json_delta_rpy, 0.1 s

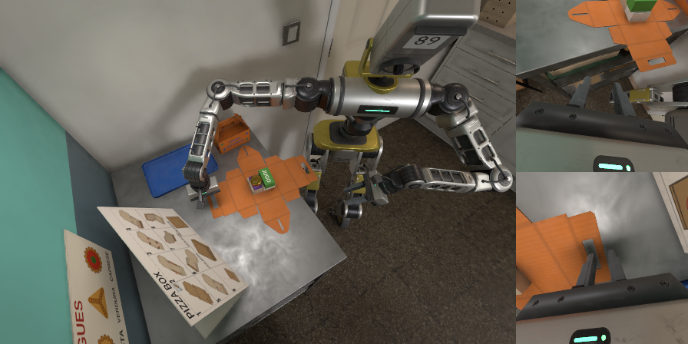R 330 -568 873, -1 0 -100, 46 -89 0, 23. L 293 -40 926, 2 -72 -69, -100 -2 0, 40. Base. Camera 723 -297 1696, -55 -9 -83, -11 99 -4

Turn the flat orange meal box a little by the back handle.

{"right": {"position": {"x": -0.4, "y": -0.1, "z": -3.1}}}
